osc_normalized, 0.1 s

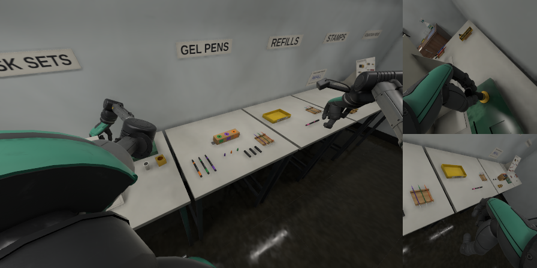R 728 -92 268, 0 -1 -100, 100 9 0, 26, tips 16 19 107, 16 76 108, 6 43 75, -10 40 66, -22 39 60. L 216 765 106, -5 -5 -100, 87 -49 -2, 9, tips 15 -31 124, 24 -53 125, 6 -59 125, -10 -42 59, -21 -41 53. Base. Head 35 38. Camera 83 50 581, 63 45 -63, 57 -82 -2

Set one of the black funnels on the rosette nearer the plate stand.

[0.000, 0.000, 0.000, 0.000, 0.000, 0.000, 0.44, 0.000, 0.000, 0.000, 0.000, 0.000, 0.000, 0.000, 0.000, 0.000, 0.000, 0.000, 0.000, 0.000, 0.000, 0.000, -0.002, -0.002, -0.004, 0.000, 0.000, 0.000, 1.00, 0.000, 0.000, 0.000, 0.000, 0.000, 0.000, 0.000, 0.000, 0.000, 0.000, 0.000, 0.000, 0.000, 0.000, 0.000, 0.000, 0.000, 0.000, 0.000, 0.000]
